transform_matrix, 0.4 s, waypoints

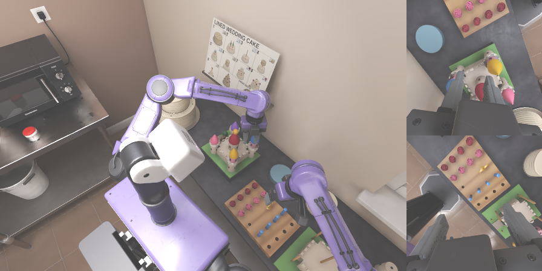R 372 -200 352, 8 11 -99, 78 -62 0, 94. L 517 38 318, -3 -6 -100, -69 72 -3, 34. Base. Camera -10 -224 1073, 42 44 -79, 70 -71 -2
right matrix: 0.615 0.784 0.082 0.372 0.776 -0.621 0.111 -0.200 0.138 -0.005 -0.990 0.352; gripper: 0.094
left matrix: -0.723 -0.690 -0.029 0.517 -0.688 0.723 -0.063 0.038 0.065 -0.026 -0.998 0.318; gripper: 0.034
base: 0.000 0.000 0.000

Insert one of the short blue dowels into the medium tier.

right matrix: 0.615 0.784 0.082 0.371 0.776 -0.621 0.110 -0.200 0.137 -0.004 -0.991 0.352
left matrix: -0.723 -0.690 -0.028 0.517 -0.688 0.723 -0.065 0.039 0.065 -0.028 -0.998 0.318
base: 0.000 0.000 -0.174
